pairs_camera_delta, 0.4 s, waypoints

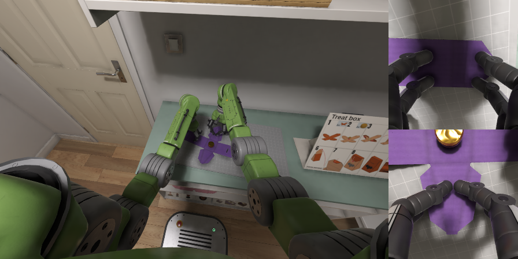R 130 13 833, -10 74 67, -89 -36 27, 0, tips 18 -8 147, 18 9 147, -18 49 147, -18 -49 146. L -21 33 834, 0 58 81, -90 -36 26, 50, tips 18 33 147, 18 -33 146, -18 -33 147, -18 33 147. Base. Camera 1515, 0 -59 -81

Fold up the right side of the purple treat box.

R: position x=-1 y=+6 z=+3 grip=-1 thumb thumb_x=+0 thumb_y=+0 thumb_z=+0 index index_x=+0 index_y=+0 index_z=+0 middle middle_x=+0 middle_y=+0 middle_z=+0 ring ring_x=+0 ring_y=-1 ring_z=+0 | L: position x=+0 y=+4 z=+3 rotation rx=-0.1 ry=-0.1 rz=+0.0 thumb thumb_x=+0 thumb_y=+0 thumb_z=+0 index index_x=+0 index_y=+0 index_z=+0 middle middle_x=+0 middle_y=-1 middle_z=+0 ring ring_x=+0 ring_y=+1 ring_z=+0 | base forward=+0 left=+0 turn_left=+0.0
